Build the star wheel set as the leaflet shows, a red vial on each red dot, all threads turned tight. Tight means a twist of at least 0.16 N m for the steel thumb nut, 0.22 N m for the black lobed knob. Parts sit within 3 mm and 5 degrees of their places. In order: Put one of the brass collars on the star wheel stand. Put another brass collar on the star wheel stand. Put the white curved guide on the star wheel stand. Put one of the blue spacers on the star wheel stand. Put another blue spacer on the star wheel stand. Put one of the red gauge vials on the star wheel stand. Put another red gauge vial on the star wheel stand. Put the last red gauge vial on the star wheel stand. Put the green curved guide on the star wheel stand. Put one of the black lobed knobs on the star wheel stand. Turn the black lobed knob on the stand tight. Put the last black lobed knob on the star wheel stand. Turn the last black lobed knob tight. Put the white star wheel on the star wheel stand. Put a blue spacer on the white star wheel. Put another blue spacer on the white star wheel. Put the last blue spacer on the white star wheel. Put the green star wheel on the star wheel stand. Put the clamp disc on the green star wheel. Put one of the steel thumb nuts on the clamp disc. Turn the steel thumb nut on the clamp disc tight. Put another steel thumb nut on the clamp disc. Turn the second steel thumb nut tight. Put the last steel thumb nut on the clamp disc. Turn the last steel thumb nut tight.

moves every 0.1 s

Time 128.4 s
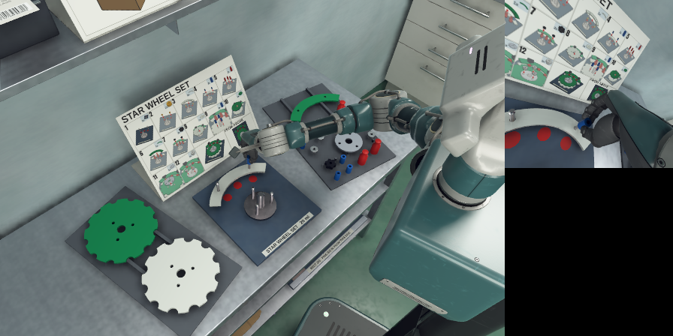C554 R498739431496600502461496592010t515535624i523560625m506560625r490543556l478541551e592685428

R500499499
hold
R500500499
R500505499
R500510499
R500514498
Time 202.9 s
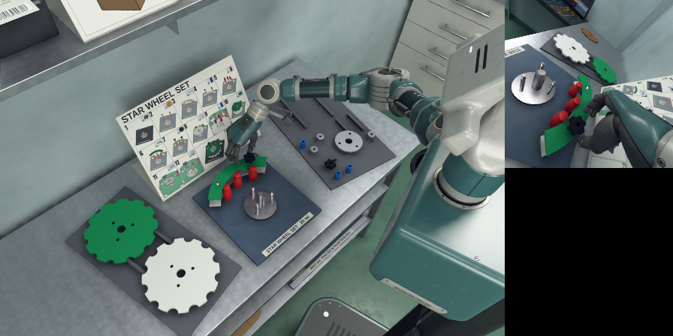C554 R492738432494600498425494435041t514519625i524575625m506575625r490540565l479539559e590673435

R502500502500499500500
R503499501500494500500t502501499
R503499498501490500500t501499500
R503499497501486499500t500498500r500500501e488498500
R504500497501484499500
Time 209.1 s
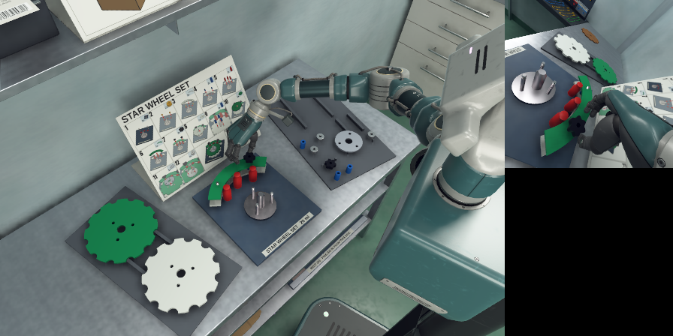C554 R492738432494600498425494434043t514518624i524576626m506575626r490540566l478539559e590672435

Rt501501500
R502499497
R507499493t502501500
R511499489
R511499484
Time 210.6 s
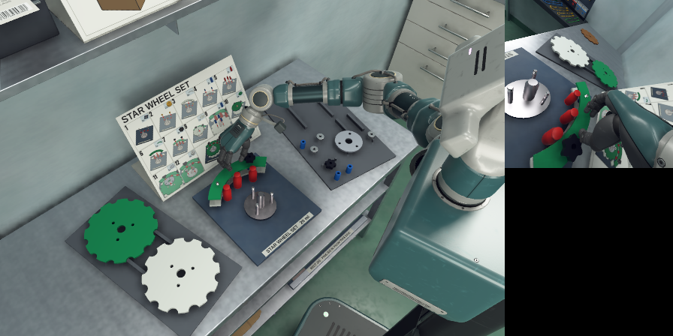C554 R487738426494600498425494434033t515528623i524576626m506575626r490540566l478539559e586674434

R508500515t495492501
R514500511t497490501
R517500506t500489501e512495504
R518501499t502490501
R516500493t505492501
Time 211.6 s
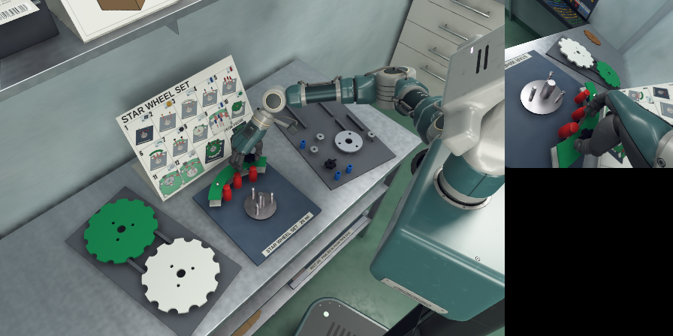C554 R495738424495600498425495434052t518509625i524576626m506575626r490540566l478539559e594672435

R484499489t501511500
R482499497t498513500
R482499505t494512499
R486500513t492508499
R493500517t490502499
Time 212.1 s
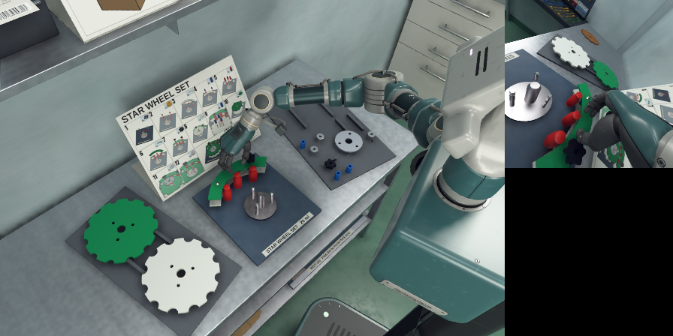C554 R487738425495600498425494434034t520527624i524576626m506575626r490540566l478539559e586674434

R502500517t491497500
R509500515t493494500
R514500511t495491501
R516500506t499489501
R517500499t502489502
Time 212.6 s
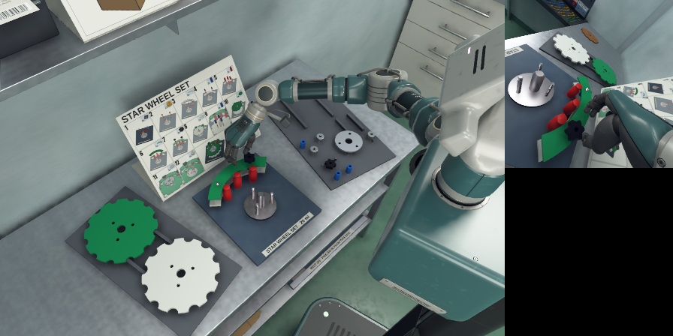C554 R491738431494600498425494434039t508522623i524576626m506575626r490540566l478539559e589673435

R517501493t504490501e514495503
R513501486t507493501
R507500482t508498501
R500500482t508502501
R494500483t507505500
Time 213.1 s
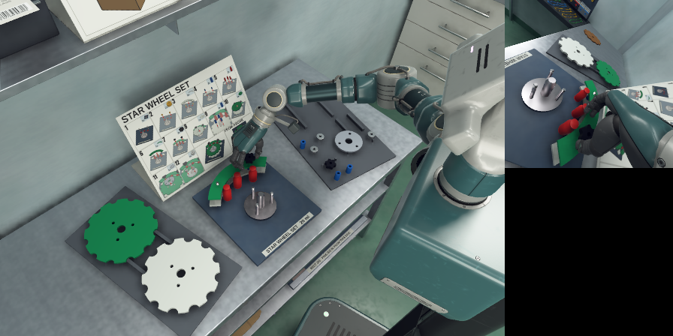C554 R496739425494600498425495434052t515509625i524576626m506575626r490540566l478539559e594672436

R488500485t505509500
R484499489t502511500
R482499497t498513500
R482499505t495512499
R486499513t492508499
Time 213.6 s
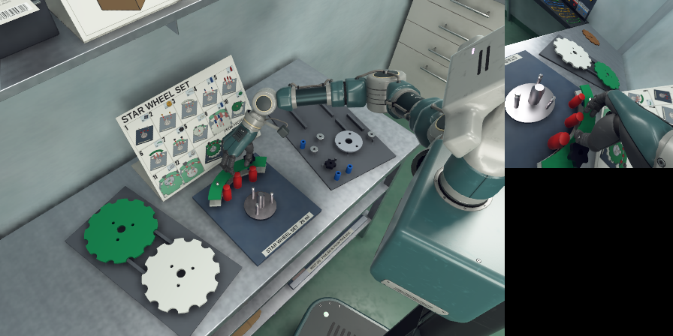C554 R488738423495600498425494434036t523524624i524576626m506575626r490540566l478539559e588674434

R493500517t490502499
R501500517t490497500
R509500515t492494501
R514500511t495491501
R517500506t499489501
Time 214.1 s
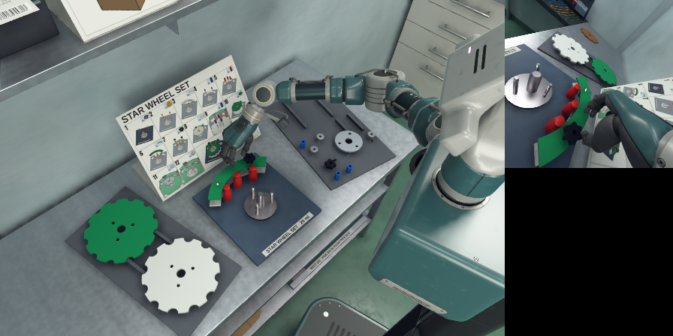C554 R490738431494600498425494434035t509525623i524576626m506575626r490540566l478539559e587673434

R517501499t502489501
R517501493t504490501
R512500486t507494501
R507499483t508498501
R500500482t508502501
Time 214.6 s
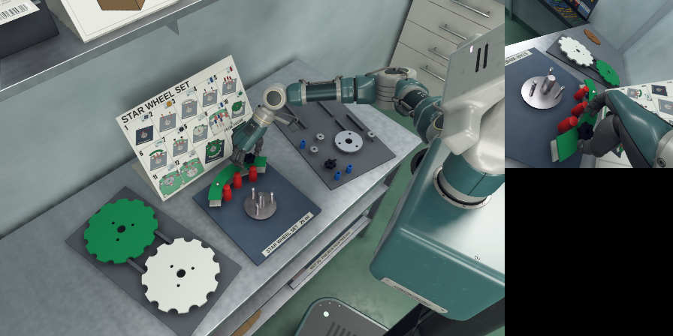C554 R496739427494600498425494434050t513510624i524576626m506575626r490540566l478539559e594672435

R494500482t507506500e495500500
R488500485t505509500e489500500
R484499490t502511500
R482499498t498512500
R482499505t494511499
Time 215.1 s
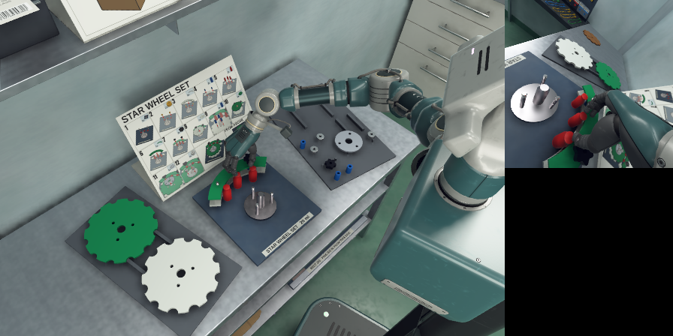C554 R490739422495600498425495434041t525520625i524576626m506575626r490540566l478539559e589673435

R486499512t492507499
R493500517t490502499
R501500518t491498500
R508500515t492494501
R514500511t495491501
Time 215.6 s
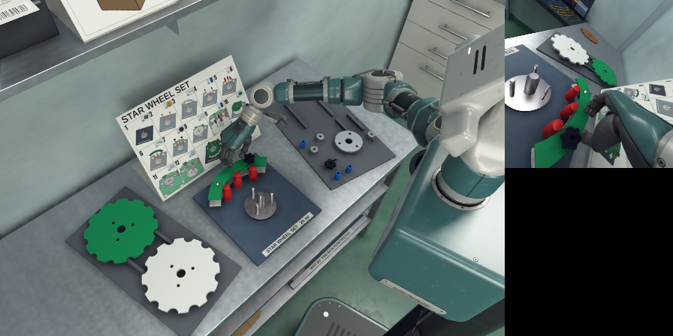C554 R488739430494600498425494434033t511527623i524576626m506575626r490540566l478539559e586673434

R516500507t499490501
R511501502t502489501
R505500499t505491501
Rt506493501
R501500498t507495501
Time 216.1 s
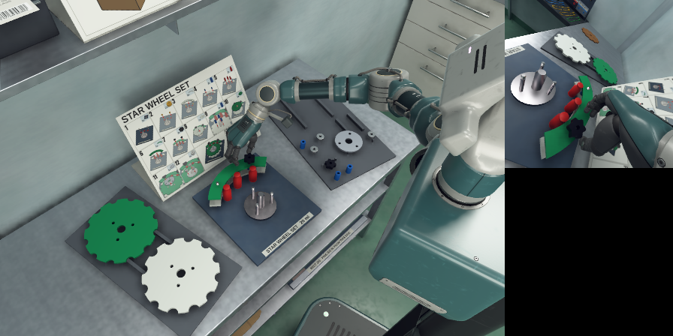C554 R492739431494600498425494434044t510516624i524576626m506575626r490540566l478539559e590673435

Rt507497501
Rt507499501
Rt507500501
Rt507502501
Rt507503500
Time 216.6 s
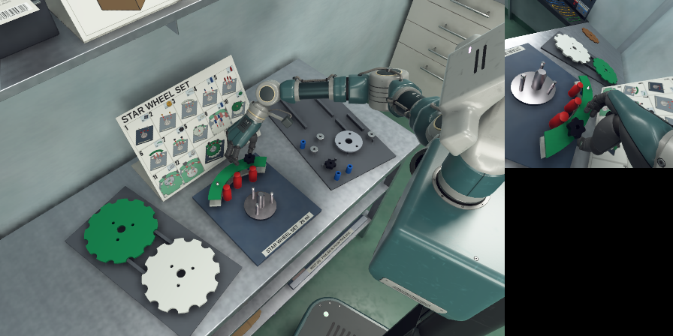C554 R492739432494600498425494434046t513514625i524576626m506575626r490540566l478539559e590673435

R502500497t507503500
R504501496t508504500
R505501497t508504500
R506500501
R506500503500499499500t504502500i500499500
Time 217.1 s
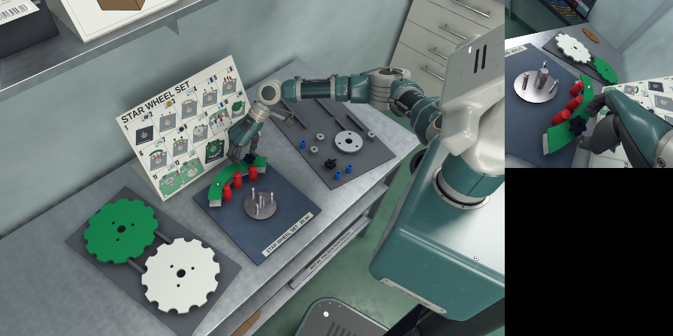C554 R493739433494600498425494434043t516517625i524576626m506575626r490540566l478539559e591673435

R508501500501494498500t503503500
R508501496502489498500t501503499
R507501495502488498500t498502500
R505500495502490498500t497500500
R503500496
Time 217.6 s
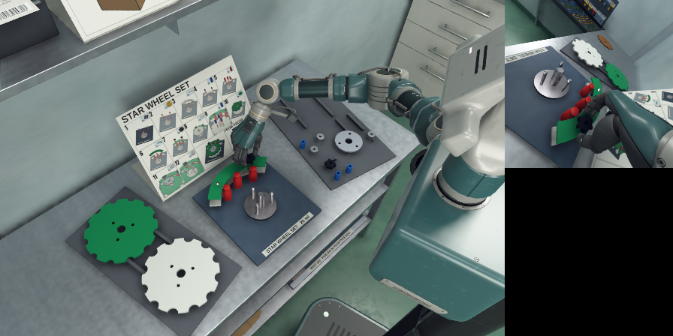C554 R497740431498600500437499422041t516519625i524575626m506575626r490540566l478539559e589673435

R501499498501498499500
R501499499
hold
R500499498500502500500
R500499498500507500500
